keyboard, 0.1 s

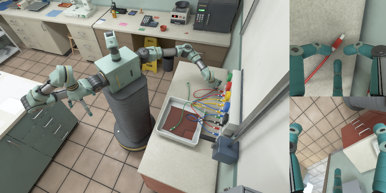R -398 691 495, 0 100 0, 100 0 8, 142, tips 0 -82 147, 71 41 147, -71 41 147. L 554 1095 903, 51 84 18, 79 -54 28, 27, tips 0 21 133, 18 -11 132, -19 -11 132. Base. Camera 1132, -6 79 61, 100 8 0

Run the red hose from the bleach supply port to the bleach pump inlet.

L> d1 f2 s1
